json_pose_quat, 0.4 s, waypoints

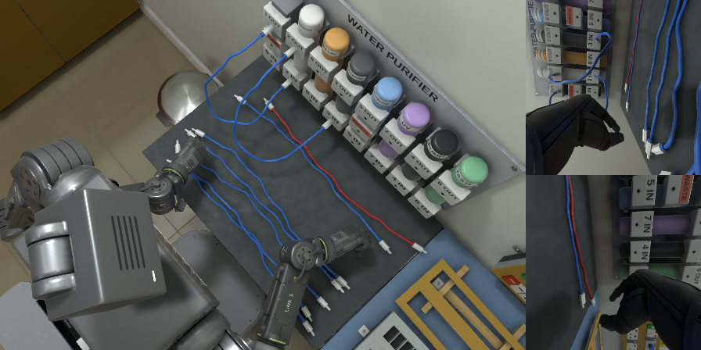R 458 -248 87, 31 -69 -65, 95 19 25, 14, tips 13 21 104, 13 58 105, 5 37 62, -9 34 55, -18 33 50. L 316 237 91, 34 62 -71, -94 24 -24, 0, tips 13 -32 105, 14 -47 105, 5 -37 62, -8 -34 56, -18 -33 50. Base. Camera 183 -177 1286, 17 19 -97, 74 -67 0
{"right": {"position": [0.458, -0.248, 0.087], "rotation": [0.384, 0.614, 0.670, -0.164], "gripper": 0.014, "thumb": [0.013, 0.021, 0.104], "index": [0.013, 0.058, 0.105], "middle": [0.005, 0.037, 0.062], "ring": [-0.009, 0.034, 0.055], "little": [-0.018, 0.033, 0.050]}, "left": {"position": [0.316, 0.237, 0.091], "rotation": [0.356, -0.600, 0.704, 0.135], "gripper": 0.000, "thumb": [0.013, -0.032, 0.105], "index": [0.014, -0.047, 0.105], "middle": [0.005, -0.037, 0.062], "ring": [-0.008, -0.034, 0.056], "little": [-0.018, -0.033, 0.050]}, "base": [0.000, 0.000, 0.000]}

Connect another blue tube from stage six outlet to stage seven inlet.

{"right": {"position": [0.488, -0.275, 0.062], "rotation": [0.344, 0.663, 0.626, -0.225], "index": [0.013, 0.057, 0.105], "ring": [-0.009, 0.034, 0.054], "little": [-0.018, 0.032, 0.050]}, "left": {"position": [0.372, 0.254, 0.051], "rotation": [0.315, -0.670, 0.625, 0.250], "index": [0.013, -0.047, 0.106], "middle": [0.006, -0.037, 0.062], "ring": [-0.008, -0.034, 0.055]}}
